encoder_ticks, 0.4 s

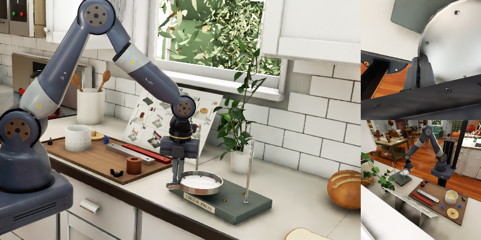R joints 45 37 91 0 51 -76, 373 -311 83, 0 1 -100, 51 -86 0, 3. Torso joints 588. Base. Camera -509 -985 539, 77 59 -24, 62 -78 7
2559,2474,3086,2053,2633,1182,3,588,0,0,2048

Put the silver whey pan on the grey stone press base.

2550,2577,2930,2044,2681,989,0,588,0,0,2048
